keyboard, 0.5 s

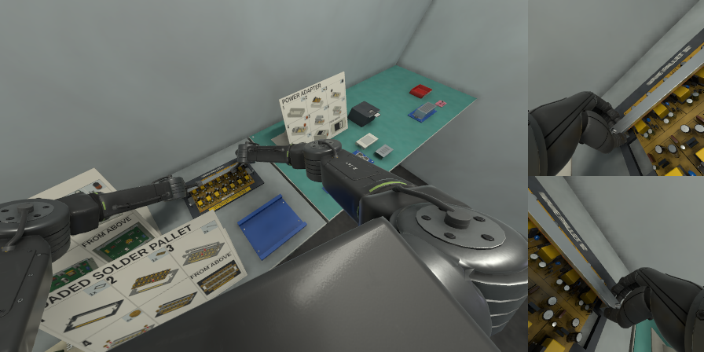R -91 665 535, 20 97 15, -55 -1 83, 12, tips 14 27 104, 21 52 105, 6 52 105, -9 36 47, -18 35 43. L -335 663 371, -1 100 1, 55 1 -83, 12, tips 11 -26 104, 17 -51 105, 3 -51 105, -9 -36 47, -18 -35 43. Base. Camera 1500, 0 83 56, 100 0 0

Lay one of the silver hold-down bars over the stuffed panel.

R> d1 x12 thumb -2 -13 8 index 1 7 4 middle 0 6 4 L> f1 x11 thumb -3 13 8 index 1 -7 5 middle 0 -7 5
